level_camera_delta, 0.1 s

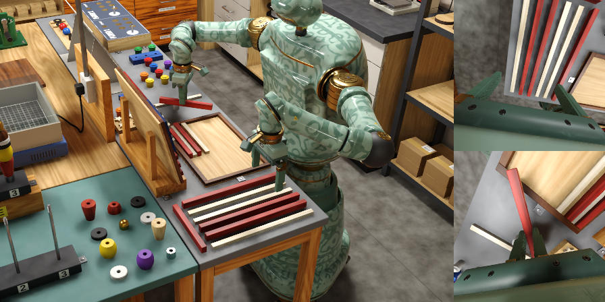R -124 1032 1793, 0 100 1, -21 1 -98, 15. L 140 944 1245, 1 100 1, -47 -1 88, 110. Base. Camera 1101, 2 57 82, 100 -3 0

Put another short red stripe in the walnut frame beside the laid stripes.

R512500473500519500485 L500500500500500500500 B500500500
